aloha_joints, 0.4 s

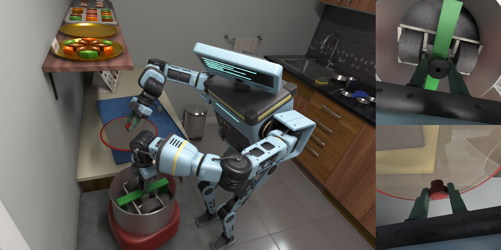R joints 124 45 -86 114 -112 81 -116, 567 -175 248, 57 7 -82, -12 99 0, 34. L joints 119 17 -90 69 92 -92 58, 601 93 159, 0 0 -100, -10 99 0, 37. Torso joints 409. Base. Camera 804 648 870, -45 -68 -58, -86 49 10
[2.081, 0.289, -1.571, 1.202, 1.614, -1.600, 1.018, 0.34, 2.167, 0.784, -1.495, 1.997, -1.963, 1.408, -2.027, 0.31, 0.409, 0.000, 0.000, 0.000]

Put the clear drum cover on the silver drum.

[2.064, 0.289, -1.575, 1.204, 1.602, -1.586, 1.019, 0.25, 2.168, 0.784, -1.495, 1.998, -1.963, 1.409, -2.027, 0.23, 0.409, 0.000, 0.000, 0.000]
